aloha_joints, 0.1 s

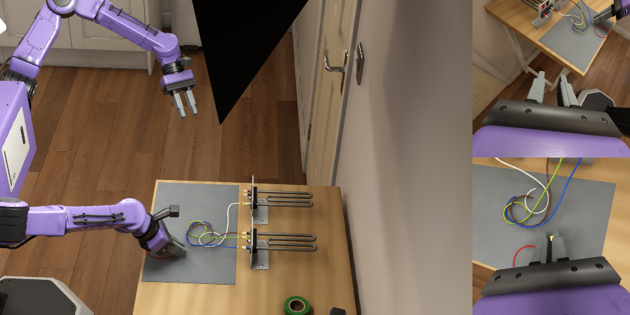R joints 131 46 35 113 67 32 42, 582 -187 823, 57 26 -78, 41 -91 0, 10. L joints 156 40 4 97 27 -53 106, 571 266 945, 35 -66 -67, -88 -47 0, 28. Torso joints 609. Camera 729 -1536 2205, 0 78 -62, 100 3 3
[2.717, 0.695, 0.076, 1.697, 0.471, -0.920, 1.845, 0.29, 2.287, 0.796, 0.603, 1.974, 1.176, 0.555, 0.737, 0.11, 0.609]

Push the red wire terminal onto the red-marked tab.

[2.717, 0.695, 0.077, 1.697, 0.471, -0.920, 1.845, 0.29, 2.280, 0.795, 0.603, 1.972, 1.164, 0.552, 0.747, 0.11, 0.609]
